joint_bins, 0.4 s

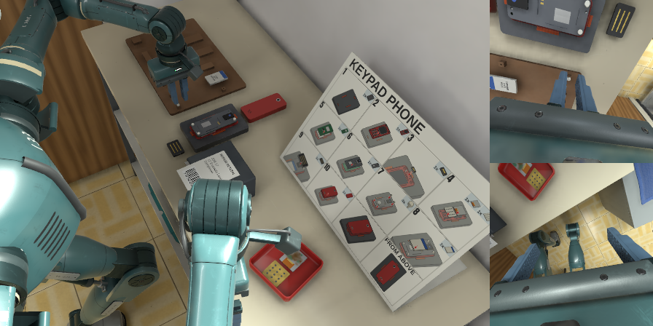R joints 94 45 -64 115 -74 115 -106, 374 -182 220, 0 0 -100, 0 -100 0, 110. L joints 85 83 -84 120 90 -91 -36, 360 368 69, 1 0 -100, -96 -29 -1, 15. Torso joints 255. Base. Camera 348 -430 841, 13 58 -80, 98 -21 0

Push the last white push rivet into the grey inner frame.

128 128 128 128 128 128 128 255 118 139 124 123 122 140 112 36 128 128 128 128
